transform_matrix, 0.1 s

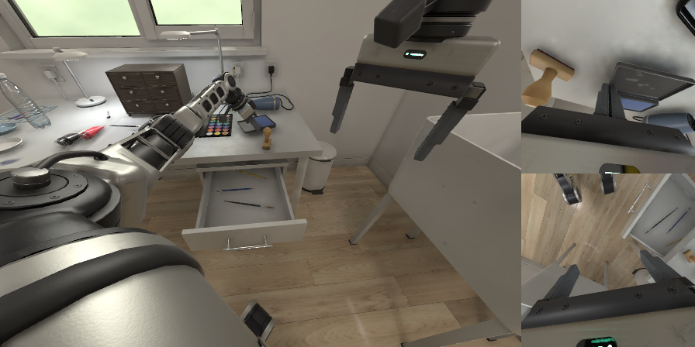R 398 66 473, 0 0 -100, 0 100 0, 110. L 612 486 269, 48 -25 -84, 45 89 0, 2. Camera 105 53 608, 58 47 -67, 63 -78 0
right matrix: -1.000 0.000 0.000 0.398 0.000 1.000 0.001 0.066 0.000 0.001 -1.000 0.473; gripper: 0.110
left matrix: -0.750 0.453 0.482 0.612 0.379 0.892 -0.248 0.486 -0.542 -0.003 -0.840 0.269; gripper: 0.002

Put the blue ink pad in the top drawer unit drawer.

left matrix: -0.748 0.454 0.484 0.609 0.380 0.891 -0.248 0.488 -0.544 -0.001 -0.839 0.292; gripper: 0.000
